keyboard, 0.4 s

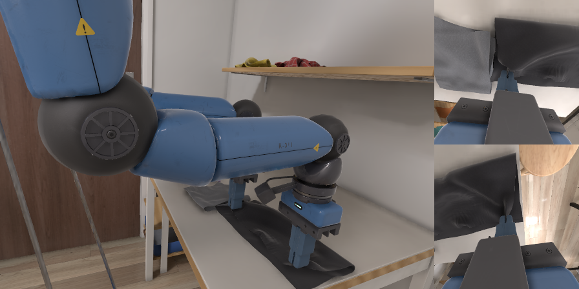R 175 300 390, 0 100 0, 42 0 -91, 2. L 72 301 585, 0 100 0, 43 0 -91, 3. Base. Camera 336, 2 25 97, 100 -8 0

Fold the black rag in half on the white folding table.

R> a11 f7 s6 x2 L> a18 f7 s7 x3
